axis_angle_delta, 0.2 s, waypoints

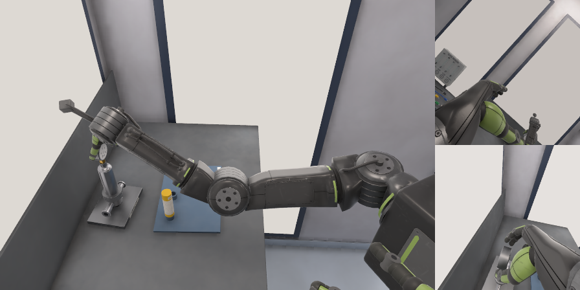R 557 -678 252, 41 -27 -87, -58 -82 -2, 61, tips 15 9 125, 24 85 126, 6 85 126, -10 40 64, -21 40 58. L 353 -23 504, 17 -98 -2, -96 -16 -23, 96, tips 15 12 123, 21 -106 124, 4 -106 125, -13 -107 122, -28 -104 102. Base. Camera 567 83 851, -33 -68 -65, -90 44 0

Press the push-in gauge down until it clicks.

right position: 0.3 0.0 2.4; rotation: -0.51 -0.86 0.00 5.4; gripper: 6.1; thumb: 0.0 0.0 0.0; index: 0.0 0.0 0.0; middle: 0.0 0.0 0.0; ring: 0.0 0.0 0.2; little: 0.0 0.0 0.1
left position: -0.1 0.1 0.0; rotation: -0.66 -0.75 0.11 0.1
base: 0.0 0.0 0.0
